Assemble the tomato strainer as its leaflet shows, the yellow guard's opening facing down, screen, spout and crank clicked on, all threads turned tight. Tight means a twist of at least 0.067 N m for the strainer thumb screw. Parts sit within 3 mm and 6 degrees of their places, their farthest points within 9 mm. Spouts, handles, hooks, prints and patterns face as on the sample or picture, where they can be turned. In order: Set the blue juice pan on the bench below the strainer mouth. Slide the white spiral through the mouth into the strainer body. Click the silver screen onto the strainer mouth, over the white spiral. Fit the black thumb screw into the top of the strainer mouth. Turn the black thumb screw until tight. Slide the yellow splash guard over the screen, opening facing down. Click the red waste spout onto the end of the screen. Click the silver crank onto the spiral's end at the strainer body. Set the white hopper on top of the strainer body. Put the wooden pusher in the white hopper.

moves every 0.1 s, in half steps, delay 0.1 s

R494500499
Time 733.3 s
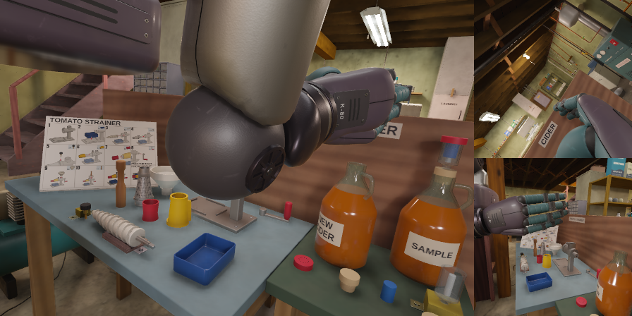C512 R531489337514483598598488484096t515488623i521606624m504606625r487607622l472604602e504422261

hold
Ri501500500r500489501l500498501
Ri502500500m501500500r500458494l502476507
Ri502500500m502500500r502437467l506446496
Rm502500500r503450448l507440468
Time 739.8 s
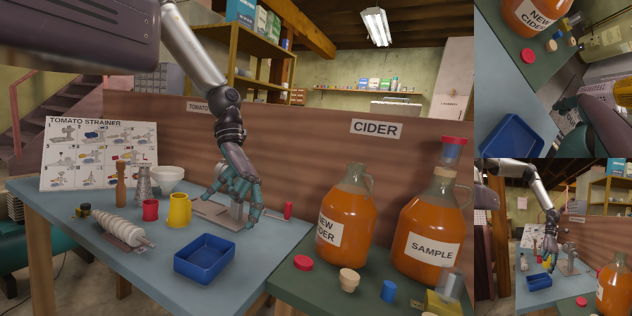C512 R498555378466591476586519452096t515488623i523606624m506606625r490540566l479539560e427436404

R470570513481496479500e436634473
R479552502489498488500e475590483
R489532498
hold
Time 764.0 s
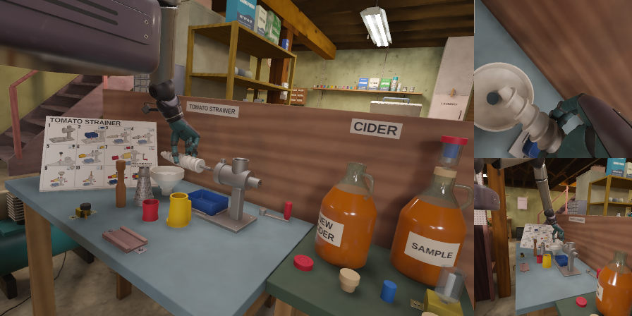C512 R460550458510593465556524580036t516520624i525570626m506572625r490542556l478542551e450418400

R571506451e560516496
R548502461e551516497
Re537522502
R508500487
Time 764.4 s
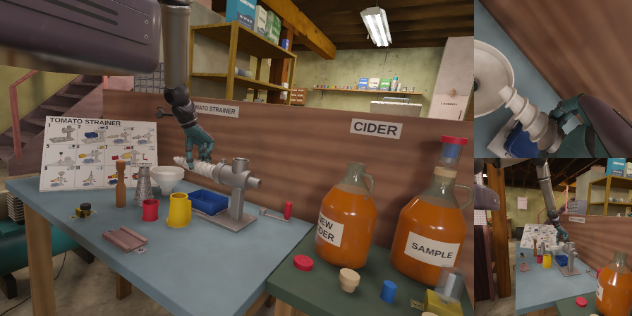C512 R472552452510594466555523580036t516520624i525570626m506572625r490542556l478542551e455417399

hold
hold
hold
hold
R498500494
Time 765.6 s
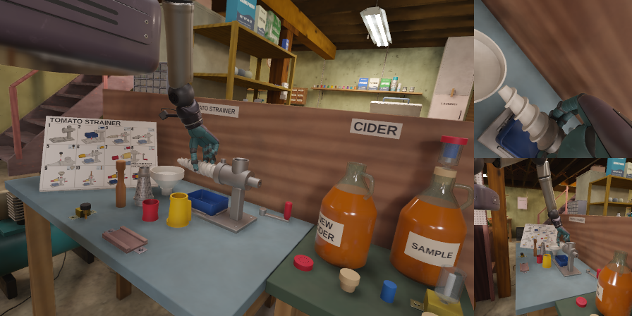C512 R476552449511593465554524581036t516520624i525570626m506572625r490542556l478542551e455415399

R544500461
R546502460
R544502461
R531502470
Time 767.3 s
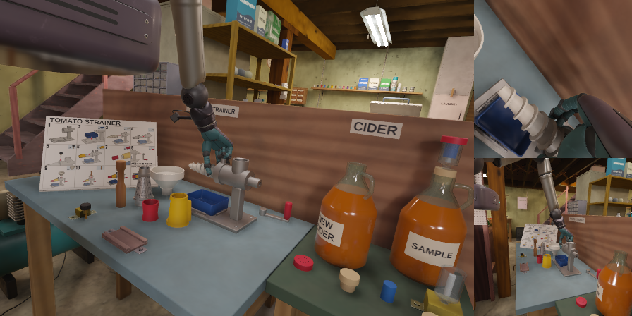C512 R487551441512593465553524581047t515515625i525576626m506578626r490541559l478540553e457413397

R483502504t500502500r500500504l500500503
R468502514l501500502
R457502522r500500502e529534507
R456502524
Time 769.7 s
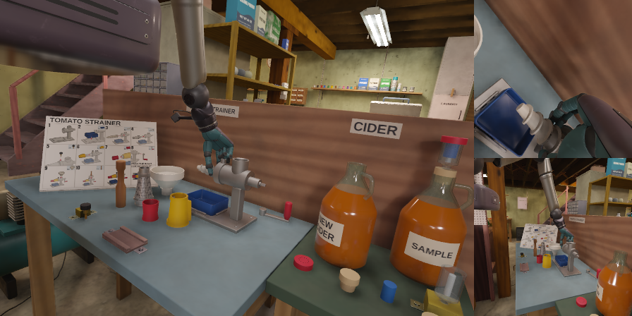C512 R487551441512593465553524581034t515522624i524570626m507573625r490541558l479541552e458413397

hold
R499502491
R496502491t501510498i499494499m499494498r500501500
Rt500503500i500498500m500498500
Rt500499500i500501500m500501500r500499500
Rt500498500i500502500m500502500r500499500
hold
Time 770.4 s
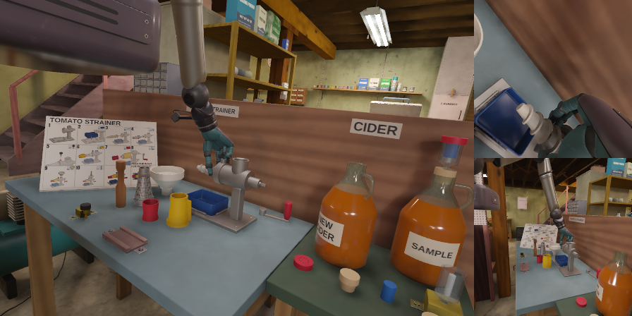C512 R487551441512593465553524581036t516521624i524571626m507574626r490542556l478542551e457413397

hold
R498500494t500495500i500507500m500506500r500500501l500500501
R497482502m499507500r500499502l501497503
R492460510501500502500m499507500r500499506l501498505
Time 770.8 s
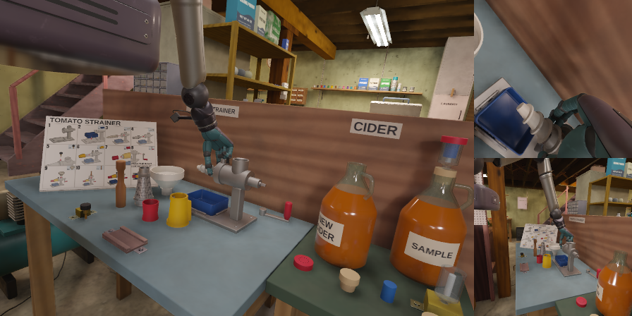C512 R487551440512593465553524581041t515519624i524574626m507575625r490542556l478542551e457413397

R481442515501500509500t500497500i500503500m499506500l500499503
R468438514502502521500m500501500l500500502
R456450505500504533500m500499500r500500502l500500502
R448464498502506542500m500498500r500500502
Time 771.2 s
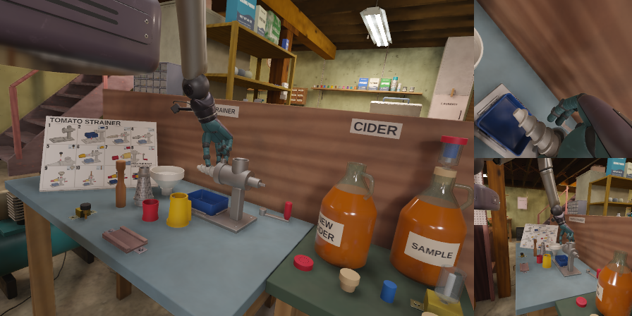C512 R485544443509593465553526581052t515514624i524580626m506583625r490541562l478540555e461407394

R447478492504508550500m500498500r500500502
R446486490508510552500r500500502l500500502
R447494489511512553500r500500502
R448500487514512551500r500500502
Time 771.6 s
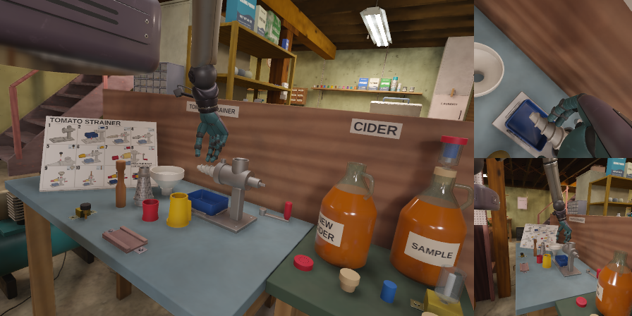C512 R476540443485593466548537579052t515514624i524580626m506581625r490540564l478540557e477404386

R448504487518516548500l501500501
R447508485523518545500
R446514483528522542500
R439518480530524538500
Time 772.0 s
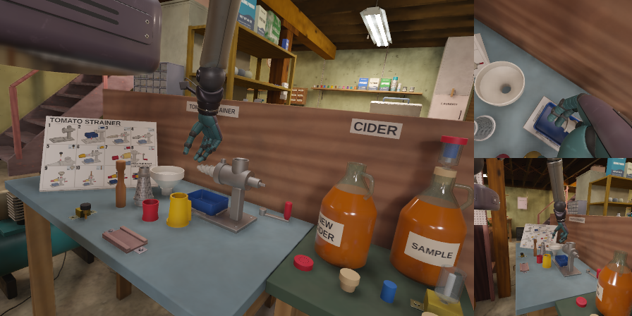C512 R468540442458588476544543579052t515514624i524580626m506580625r490540566l479539559e490408380

R437522477533528531500
R435524478535530524500
R436524480539532515500
R436526480542534508500
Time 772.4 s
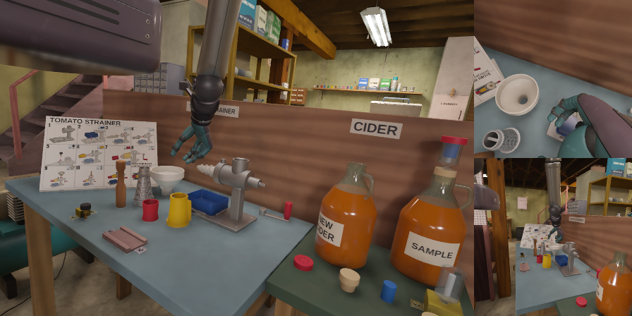C512 R459542440441581497548537579052t515514624i524580626m506580625r490540566l479539559e487408383

R436530480540536500500
R439532480541538492500
R438538483539538483500
R437544484535536477500e380600561
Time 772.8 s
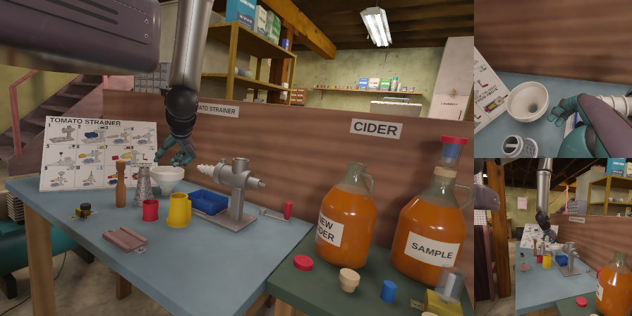C512 R448546439441577525561522576052t515514624i524580626m506580625r490540566l479539559e469414395

R440550492528530477500e391596549
R448550501519522482500
R464538504512512489500
hold
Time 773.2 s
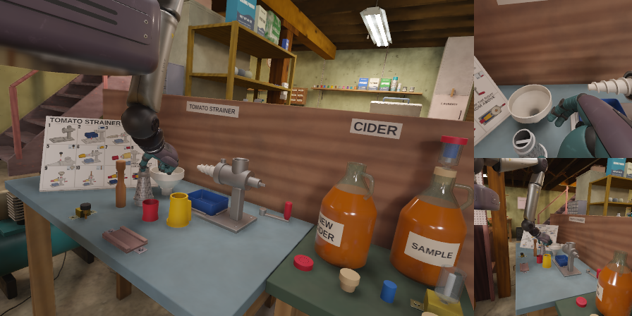C512 R440553439455577546574503567052t515514624i524580626m506580625r490540566l479539559e450428403

hold
hold
hold
hold
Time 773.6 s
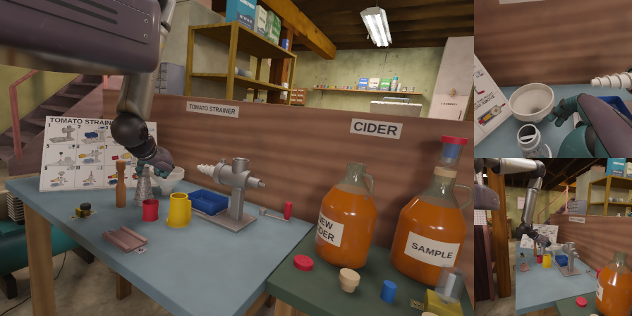C512 R437556440458576549576500565052t515514624i524580626m506580625r490540566l479539559e447432404

hold
R498500497
R496500498
hold
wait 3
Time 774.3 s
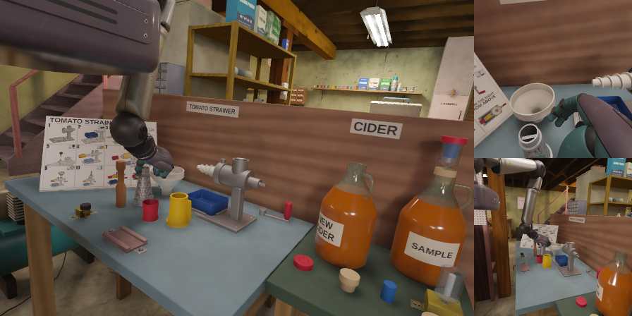C512 R437556440458576549576500565052t515514624i524580626m506580625r490540566l479539559e447432404

R491514504
R482528512t500501500i500499499m500499500
R473542520t500506499i499496499m500497499r500500499
R471548524t500501500i500499500m500499500r500499500
R472548523
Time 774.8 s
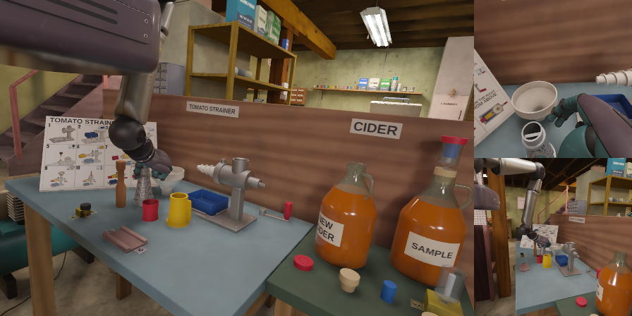C512 R435559442458576549576500565049t515515624i524579625m506579625r490540566l479539559e445435405

R477542523
R484528516
R490516507r500501500
hold
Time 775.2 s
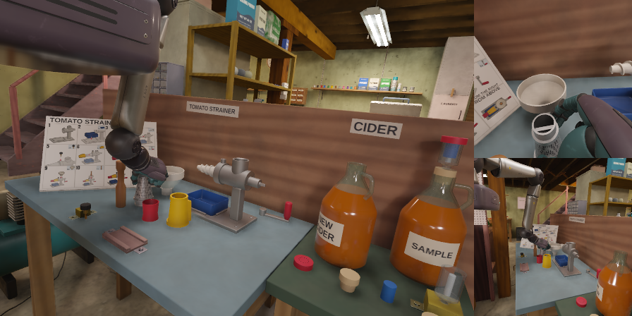C512 R431566446458576549576500565049t515515624i524579626m506579625r490540566l479539559e443442405

Rt500505500i500495500m500495500
hold
Ri500494500m500495500
Rt499500500i500494500m500495500
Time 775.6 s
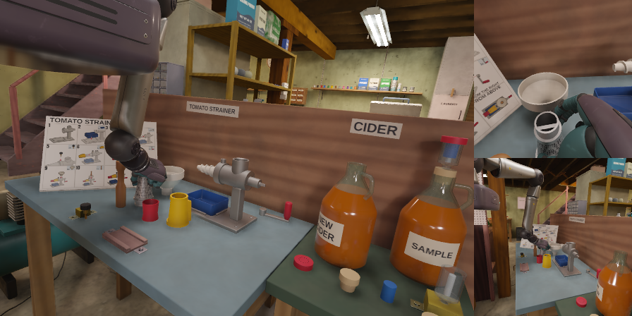C512 R431566446458576549576500565042t515518624i524575626m506575625r490540566l479540559e443442405

Rt500499500i500494500m500495500
Ri500494500m500495500
Ri500494500m500500499
Ri500494500m500501500
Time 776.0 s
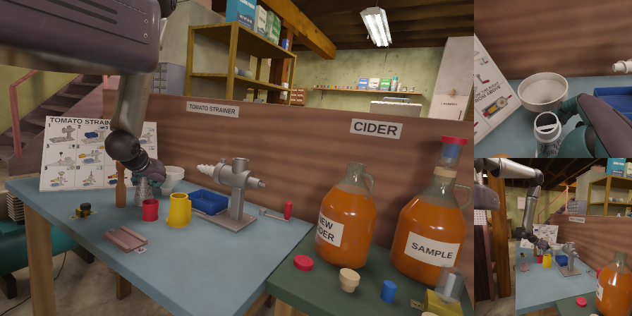C512 R431566446458576549576500565037t515517624i524568626m506571626r490540566l479540559e443442405

Rt500509499i499496499m500495499
Rt502526494i498489496m499487496r500500497l500500498
Rt503534490i497485494m499484494
Rr500500497l501500497
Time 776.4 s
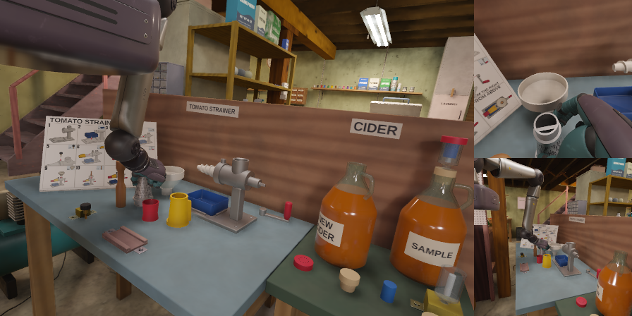C512 R431566446458576549576500565034t515518624i524566626m506569625r490540565l479540559e443442405

Rt502533490i498483495m500484495r500500497
Rt502534489i498483494m500484494r500500497l501501498
Rr500500497l500500498
Rt503535489i497482494m499483494r500500497l500500498
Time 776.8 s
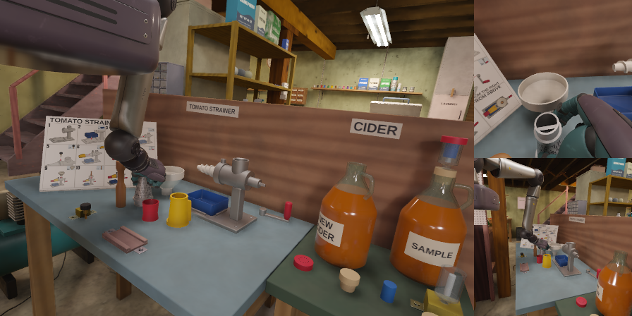C512 R431566446458576549576500565032t516519624i524565626m506569625r490540561l479540555e443442405

Rt503536488m499483493l500500498
Rt503537487i497482493r500501497l500501498
Rt503539486i497480493m500482493l500501498
R501498497t503540485i497480492m500481492
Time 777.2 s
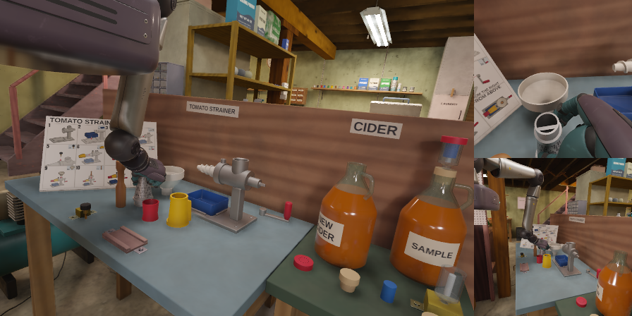C512 R431566446458576549576500565032t516519624i523565625m506568625r490541558l479541552e443442405

R502480499498502497500t503541484i498479492r499501499l500501499
R504458502495502489500t503542484m499480492
R505440511488502479500t504543483m499479491r499501499
R507434514482502466500r500502499
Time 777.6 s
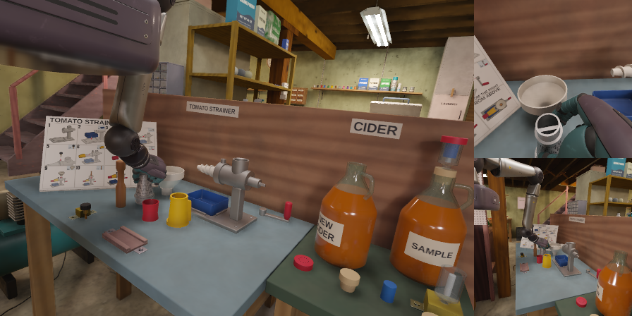C512 R432563446461578548576499565032t514520624i525564625m507569625r490542556l478542551e442439405

R508438516478504459500
R509442518475506454500t505543483i495479492
R509448518475506454500e411442470
R509454518473506453500e411458470
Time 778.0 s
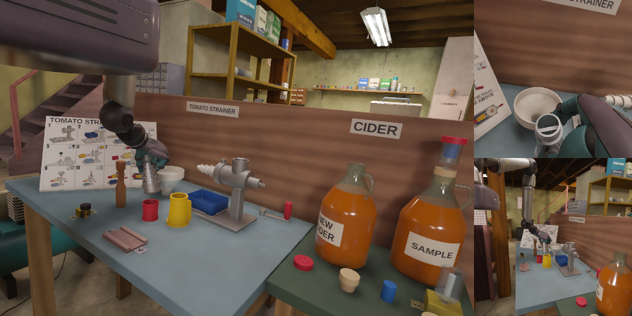C512 R434554449480590539576490564032t514520624i524564625m507569625r490543556l478542551e432425402

R509458518473506453500
R509462521473506453500
R510466522472504454500
R510470522472504454500
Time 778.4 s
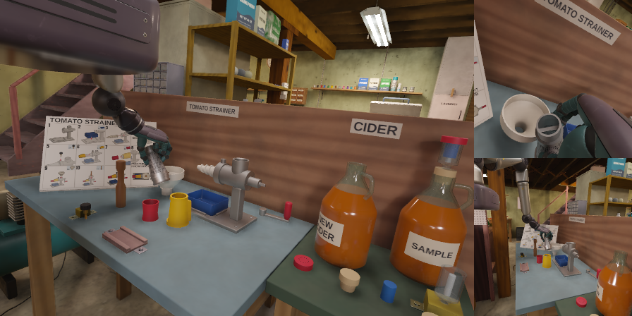C512 R437548452504596526574480564032t514520624i524565625m507569625r490543556l478542551e417418397

R513476523472504454500
R517480522473506453500
R520486523473506453500
R523492523472506454500
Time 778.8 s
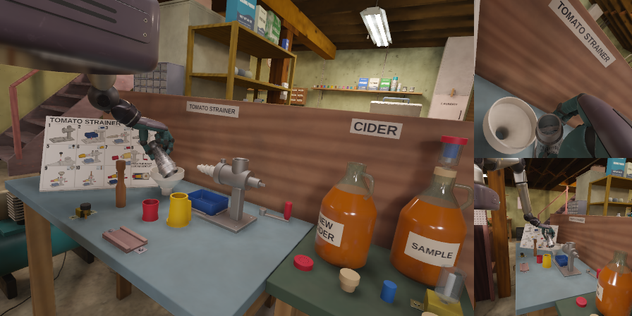C512 R440544456529595512570471565032t514520624i524565625m507569625r490543556l478542551e411419395

R522498526472506454500t506543483
R525506527472506454500
R523516528473504453500
R525524527473504453500
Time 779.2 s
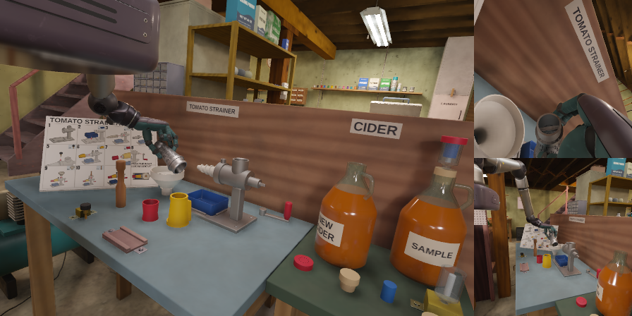C512 R444543461551586497564464568032t516520624i524565625m507568625r490543556l478542551e411427397

R527534523473504453500
R533538517473506453500
R546538501478504459500
R561532483481504467500
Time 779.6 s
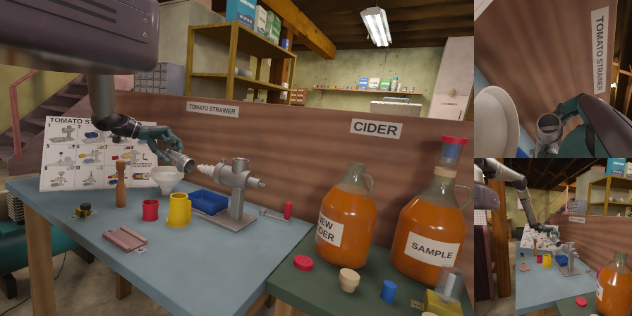C512 R449548465571569484556459572032t517519624i524565625m507568625r490543556l478542551e410444400

R567520467488502479500e527560504
R567510460
R547504466
R528500477
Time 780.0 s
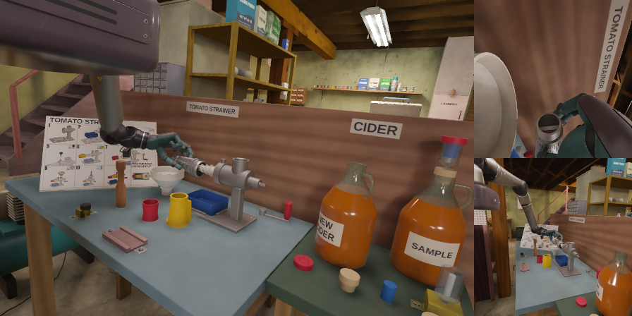C512 R460551460578559479552458574032t517519624i524565625m507568625r490543556l478542551e412453400

hold
hold
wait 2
Rt502543483
hold
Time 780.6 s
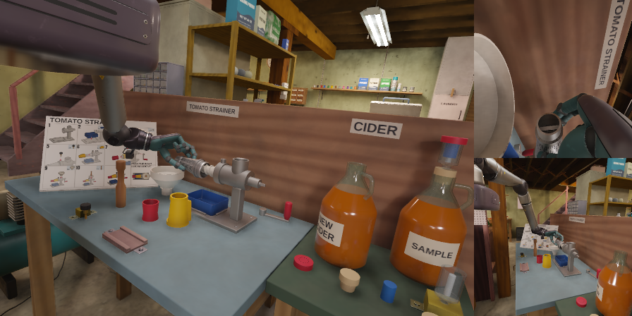C512 R462551459578559479552457574032t517519624i524565625m507568625r490543556l478542551e412452400

hold
hold
R514498486497502495500
R528498474493502490500
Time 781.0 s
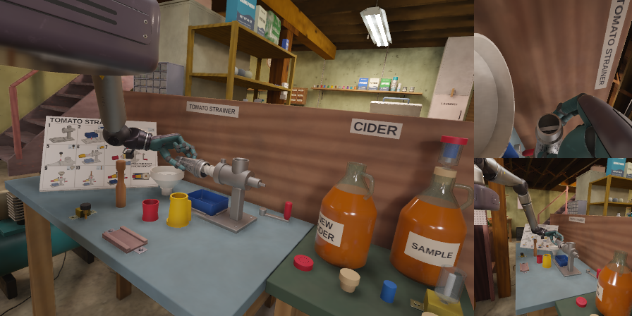C512 R462551459578559479552457574032t516519624i524565625m507568625r490543556l478542551e412452400

R538498467492502488500
R540498466494502492500
R539498469
R536498471
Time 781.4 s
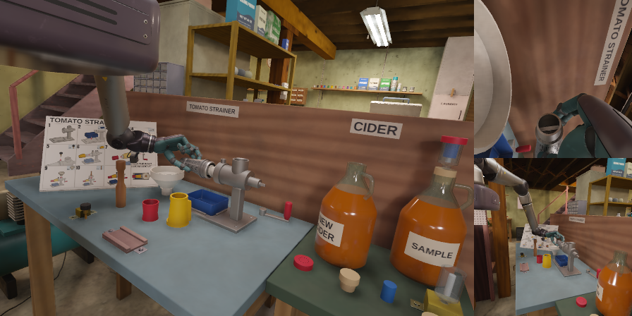C512 R468551455581554476550457575032t516519624i524565625m507568625r490543556l478542551e413452400

R534500472
R534500472
R534500472
R534500472
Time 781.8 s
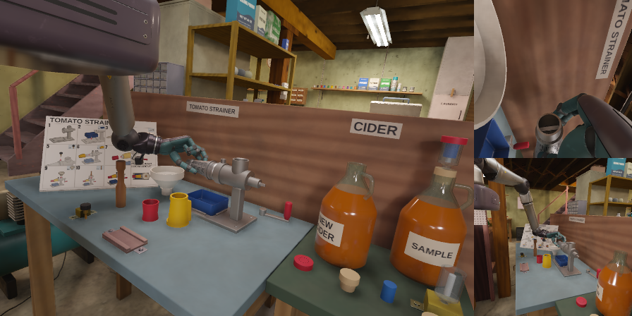C512 R473550451581553476550457575032t516519624i524565625m507568625r490543556l478542551e415451401

R533500473
R530500473
R522498478
R513498487
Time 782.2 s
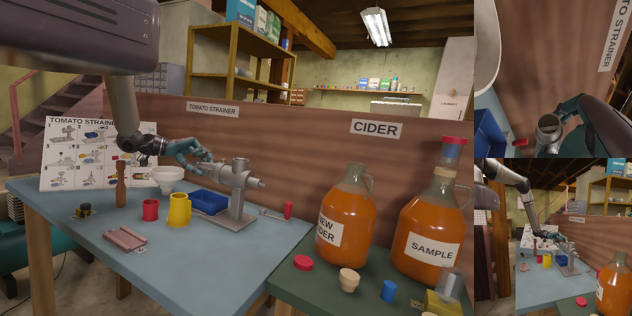C512 R478551448581554476550457575032t516519624i524565625m507568625r490543556l478542551e416449402

Re515524504
hold
hold
hold
